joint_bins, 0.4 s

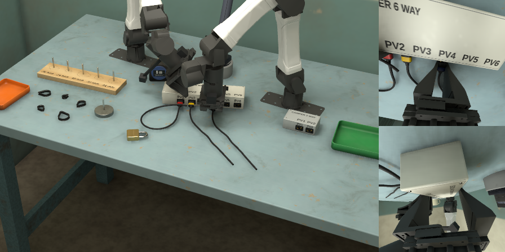R joints 49 0 129 27 50 -57, 209 -7 842, -28 65 -70, -91 -41 -2, 70. L joints 38 8 121 53 84 60, 225 103 818, -11 -5 -99, -38 92 -1, 17. Camera 1706 857 1885, -72 -41 -57, -50 87 1

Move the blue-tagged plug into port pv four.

127 129 127 130 127 126 203 129 131 128 127 129 129 24
